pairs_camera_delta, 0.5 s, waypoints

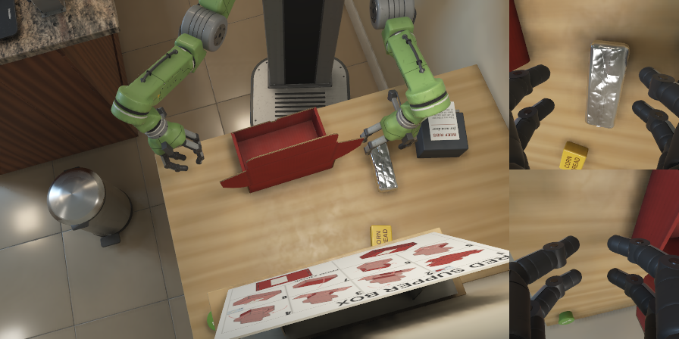R -175 -29 1198, 40 46 79, 88 -42 -20, 25, tips 18 -21 147, 18 20 146, -18 21 147, -18 -21 146. L 350 -73 1201, -11 33 94, 97 -16 17, 82, tips 19 49 147, 18 -49 146, -18 -49 147, -18 48 147. Base. Camera 1253, -8 -29 -95

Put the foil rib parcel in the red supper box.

R: position x=-1 y=+0 z=+1 rotation rx=+0.0 ry=+0.1 rz=+0.0 grip=-1 index index_x=+0 index_y=+0 index_z=-1 middle middle_x=+0 middle_y=+0 middle_z=+0 ring ring_x=+0 ring_y=+1 ring_z=+0 | L: position x=+8 y=+41 z=-9 rotation rx=+2.5 ry=+10.9 rz=+0.5 grip=+1 thumb thumb_x=+0 thumb_y=+0 thumb_z=+0 index index_x=+0 index_y=+0 index_z=+0 middle middle_x=+0 middle_y=-1 middle_z=+0 ring ring_x=+0 ring_y=+0 ring_z=+0 | base forward=+0 left=+0 turn_left=+0.0
